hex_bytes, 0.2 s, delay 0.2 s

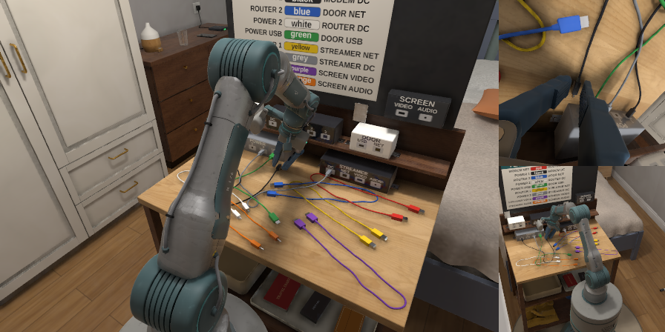R 65 612 919, -26 95 19, -86 -32 40, 20. Base. Camera 645, -3 56 83, 100 5 0

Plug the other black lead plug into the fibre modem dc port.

80D7FE848800800800DC4800800800
